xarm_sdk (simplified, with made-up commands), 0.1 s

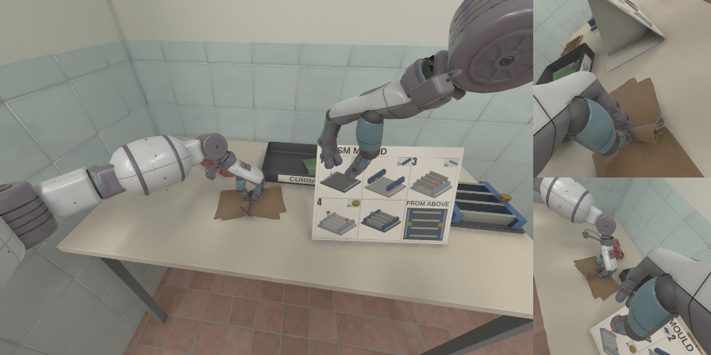R 554 -106 342, 0 0 -100, 78 63 0, 24, tips 21 35 154, 30 80 155, 6 80 155. L 754 118 22, 0 0 -100, -22 98 0, 0, tips 22 -46 153, 33 -62 155, 6 -61 154. Base. Head 6 40. Camera 210 8 588, 76 7 -64, 10 -100 0
right.set_servo_cartesian([553.7, -106.2, 342.2, -180.0, -0.2, 129.0])
right.set_gripper_position(174)
right.move_thumb(21.3, 35.3, 153.5)
right.move_index(30.0, 80.3, 154.6)
right.move_middle(6.2, 79.9, 154.6)
left.set_servo_cartesian([754.2, 118.3, 22.0, 179.8, -0.1, -167.3])
left.set_gripper_position(0)
left.move_thumb(21.8, -45.6, 153.5)
left.move_index(33.1, -62.1, 154.9)
left.move_middle(5.8, -61.0, 153.7)
base.move(0.0, 0.0, 0.0)
head.move(5.6, 40.1)

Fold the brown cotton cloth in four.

right.set_servo_cartesian([554.4, -106.2, 341.9, -179.9, -0.2, 129.0])
right.set_gripper_position(175)
right.move_thumb(21.3, 35.4, 153.5)
right.move_middle(6.2, 79.8, 154.7)
left.set_servo_cartesian([754.0, 118.2, 18.1, 179.8, -0.2, -167.4])
left.move_thumb(24.9, -74.7, 142.5)
left.move_index(28.6, -43.2, 146.3)
left.move_middle(6.4, -53.2, 149.6)
base.move(0.1, 0.0, 0.0)
